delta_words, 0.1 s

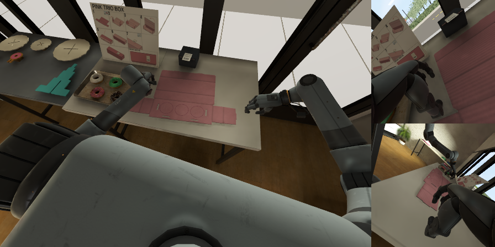R 343 559 336, -19 98 4, -97 -20 14, 21, tips 17 20 107, 26 72 109, 6 44 75, -13 40 67. L -210 580 525, 0 100 4, -3 4 -100, 41, tips 17 -7 117, 27 -85 119, 6 -44 75, -13 -41 67. Base. Head 19 64. Camera 613, 0 90 44, 100 0 0

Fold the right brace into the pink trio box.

R right 0 close 1t500500500i500500500m500500499r500500499 L down 4 away 1 open 1t500500500i500500500m500500500r500500500 B500500500
